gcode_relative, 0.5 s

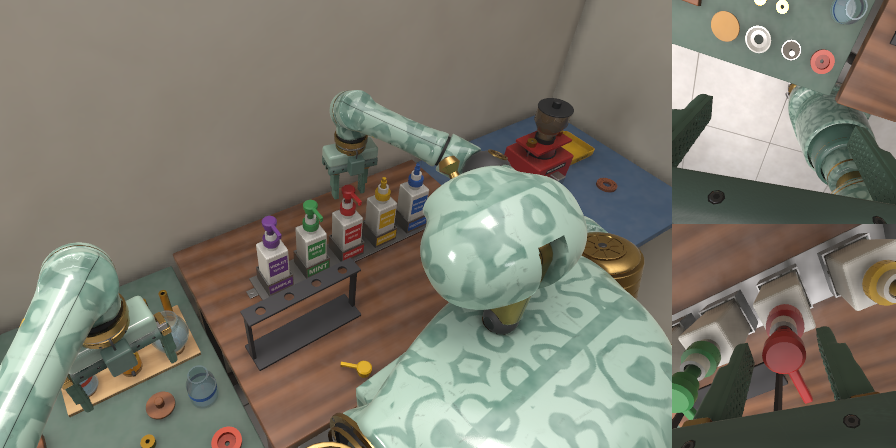R 614 -236 209, 0 1 -100, -30 -95 -1, 52. L 388 339 329, 0 0 -100, -1 -100 0, 110. Base. Camera -65 345 993, 55 -44 -71, -61 -79 2

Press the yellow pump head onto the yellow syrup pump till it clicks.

T1 G91 G1 X-54.2 Y33.6 Z40.5 A-0.1 B-0.1 C7.4 S52.0
